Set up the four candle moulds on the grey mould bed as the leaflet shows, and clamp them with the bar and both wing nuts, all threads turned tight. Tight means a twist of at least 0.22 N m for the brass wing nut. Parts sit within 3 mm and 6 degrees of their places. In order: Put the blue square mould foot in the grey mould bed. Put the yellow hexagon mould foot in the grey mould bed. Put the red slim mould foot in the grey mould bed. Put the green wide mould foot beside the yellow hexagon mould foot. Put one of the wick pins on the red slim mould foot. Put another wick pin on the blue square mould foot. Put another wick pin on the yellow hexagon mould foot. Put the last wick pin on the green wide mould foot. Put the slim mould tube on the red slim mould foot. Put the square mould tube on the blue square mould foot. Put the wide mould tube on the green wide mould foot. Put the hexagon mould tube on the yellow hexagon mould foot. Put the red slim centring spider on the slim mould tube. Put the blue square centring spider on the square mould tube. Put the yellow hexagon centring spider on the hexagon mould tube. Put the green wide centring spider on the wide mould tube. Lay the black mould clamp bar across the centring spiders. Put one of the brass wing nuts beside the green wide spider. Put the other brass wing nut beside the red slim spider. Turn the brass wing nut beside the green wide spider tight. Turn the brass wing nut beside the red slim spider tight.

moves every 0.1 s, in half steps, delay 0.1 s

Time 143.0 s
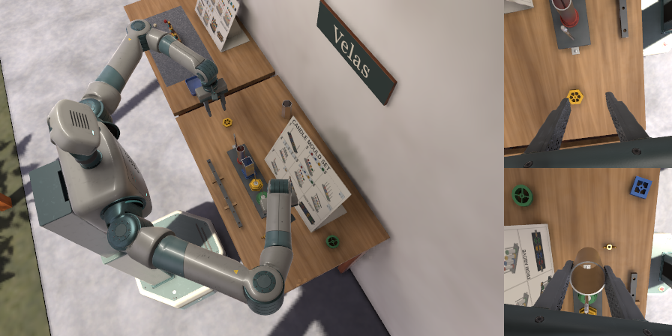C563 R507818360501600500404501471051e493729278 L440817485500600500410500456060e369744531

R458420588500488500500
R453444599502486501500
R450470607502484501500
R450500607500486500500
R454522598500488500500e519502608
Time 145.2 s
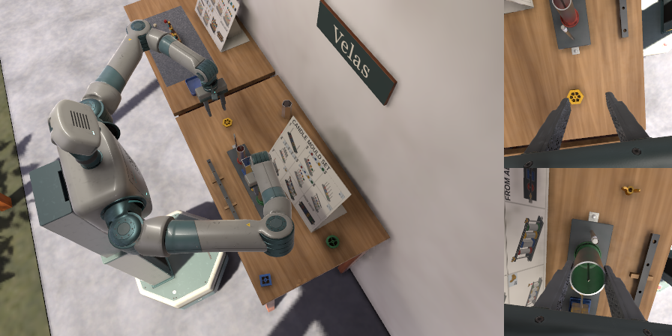C563 R491839394500600500410500456051e502739317 L440817485500600500410500456060e369744531

R498524499
R499520497
R499516497
R499512497
hold
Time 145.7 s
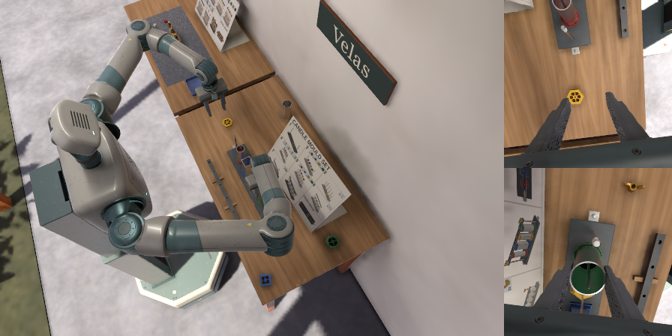C563 R491844395500600500410500456051e502743318 L440817485500600500410500456060e369744531

hold
R498502499500500500516
hold
R498502499
hold
R499498497
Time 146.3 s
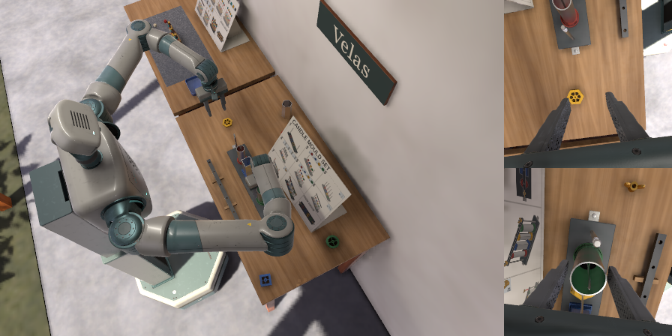C563 R491845395500600500410500456067e502743318 L440817485500600500410500456060e369744531

R499484497
R499464497
R498434499
R498410499e498438490
R498388499
